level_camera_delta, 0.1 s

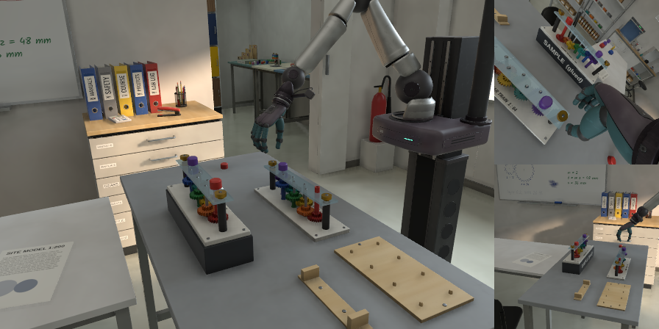R 65 374 1211, 0 100 0, -78 0 -62, 41, tips 15 19 125, 21 75 126, 4 75 125, -13 76 121, -28 77 109. Base. Camera 532, -1 34 94, 100 4 0

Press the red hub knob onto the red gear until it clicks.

R465517552500502500501t500500500i500500500m500500500r500500500l500500500 B500500500
